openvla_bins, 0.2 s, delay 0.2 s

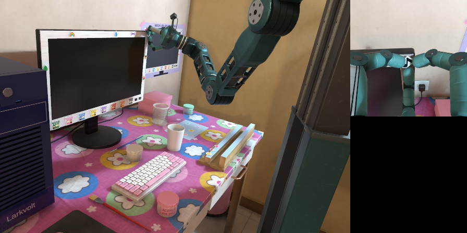R -119 -370 1196, -84 -30 46, 38 27 88, 13, tips 0 -15 137, 13 8 136, -13 7 137. Base. Camera 548, 11 -93 -36

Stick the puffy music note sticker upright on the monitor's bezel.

128 128 128 128 128 128 0 128 128 128 128 128 128 128 128 128 128 128 128
